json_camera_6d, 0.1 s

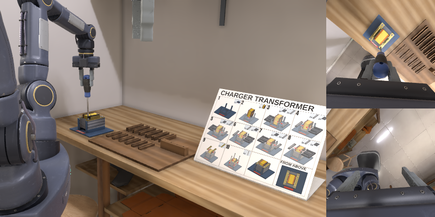R -40 -141 598, -3 97 25, 20 25 -95, 110. L -341 -112 1428, -3 98 22, 100 5 -7, 31. Base. Camera 493, 3 -97 -25
{"right": {"position": [-0.040, -0.141, 0.598], "rotation": [0.979, -0.020, 0.205, 0.203, 0.247, -0.947], "gripper": 0.110}, "left": {"position": [-0.341, -0.112, 1.428], "rotation": [0.080, -0.216, 0.973, 0.996, 0.046, -0.072], "gripper": 0.031}, "base": [0.000, 0.000, 0.000]}

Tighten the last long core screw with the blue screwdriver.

{"right": {"position": [-0.040, -0.141, 0.598], "rotation": [0.979, -0.020, 0.205, 0.203, 0.247, -0.947], "gripper": 0.110}, "left": {"position": [-0.340, -0.110, 1.428], "rotation": [0.574, -0.150, 0.805, 0.817, 0.168, -0.551], "gripper": 0.022}, "base": [0.000, 0.000, 0.000]}
